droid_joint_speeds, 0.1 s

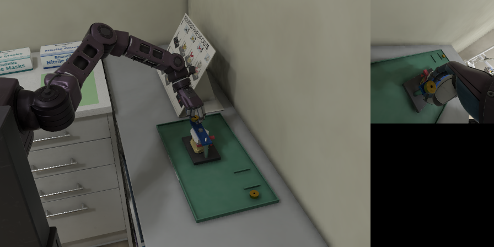R joints 103 15 123 77 22 51 -88, 349 -553 103, 1 0 -100, -83 -55 0, 29, tips 11 18 104, 20 60 105, 5 59 104, -8 34 49, -18 34 44. Torso joints 708. Base. Camera -825 -430 903, 82 -6 -57, -9 -100 -3

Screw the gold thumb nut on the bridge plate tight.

[0.69, 0.18, 0.47, 1.00, -0.73, -2.04, -1.36, 0.58, 0.000, 0.000, 0.000, 0.000, 0.000, 0.000, 0.000, 0.000, 0.000, 0.000, -0.010, 0.002, -0.004, -0.013, 0.036, 0.000, 0.000, 0.000, 0.00]
